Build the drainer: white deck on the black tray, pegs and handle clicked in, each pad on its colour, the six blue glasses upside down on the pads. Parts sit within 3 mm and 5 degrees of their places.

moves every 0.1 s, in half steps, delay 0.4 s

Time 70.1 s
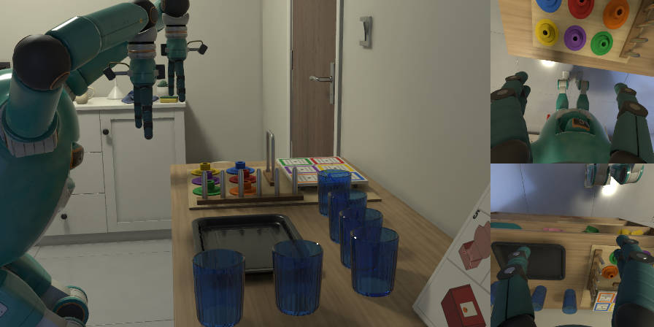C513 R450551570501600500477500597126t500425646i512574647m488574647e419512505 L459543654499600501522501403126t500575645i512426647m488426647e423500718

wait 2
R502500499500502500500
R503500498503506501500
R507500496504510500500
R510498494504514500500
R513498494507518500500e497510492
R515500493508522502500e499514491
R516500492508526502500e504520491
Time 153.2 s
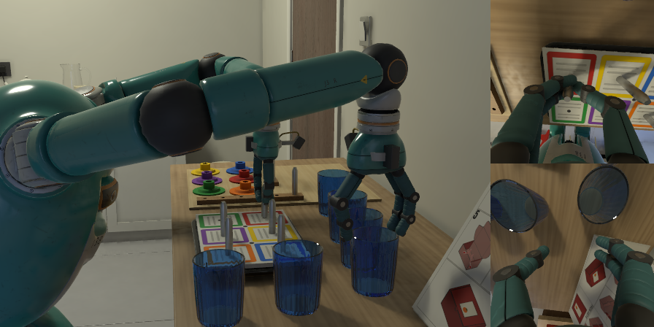C513 R552571462499600502593500538070t500456645i512543646m488543646e484526432 L514588556498600503512503401000t500509644i512499643m488491645e486527624

hold
hold
L497516502
L494516502
L501516502
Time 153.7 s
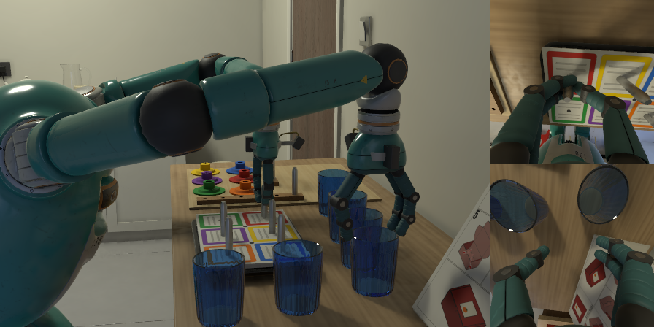C513 R552571462499600502593500538070t500456645i512543646m488543646e484526432 L514589556498600503512503401000t500509644i512499643m488491645e486527624

L509516504
hold
L502518503
L494518502
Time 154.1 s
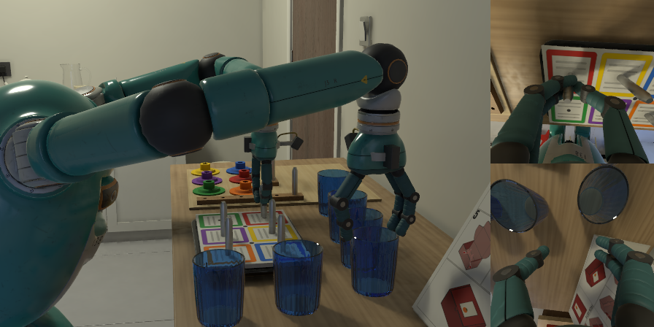C513 R552571462499600502593500538070t500456645i512543646m488543646e484526432 L513589556498600503512503401000t500509644i512499643m488491645e486527624

L492518503
L502516503
L510516505
hold
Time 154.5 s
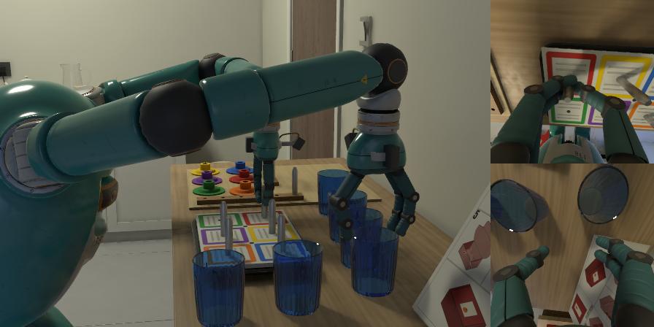C513 R552571462499600502593500538070t500456645i512543646m488543646e484526432 L514589556498600503512503401000t500509644i512499643m488491645e487527624

L502518503
L499518503
L498518501
L499518503
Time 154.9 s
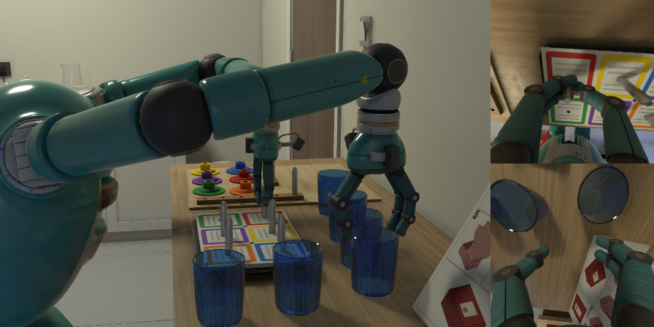C513 R552571462499600502593500538070t500456645i512543646m488543646e484526432 L514589556498600503512503401000t500509644i512499643m488491645e487527624

hold
hold
L495516503t500490496i500502500m500508498
L492516503t500489495i500503499m500509497
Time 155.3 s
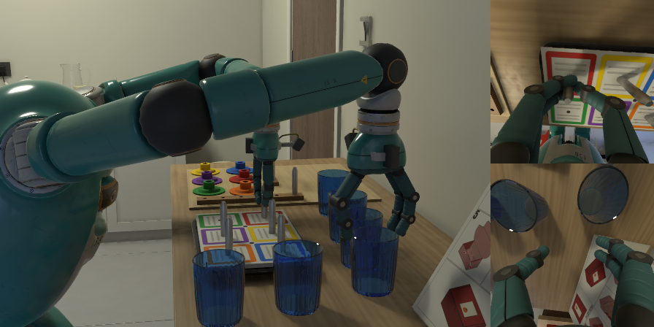C513 R552571462499600502593500538070t500456645i512543646m488543646e484526432 L514589556498600503512503401000t500509644i512499643m488491645e487527624

L502516503
L510516505
L508518505
L502518503
L495518503
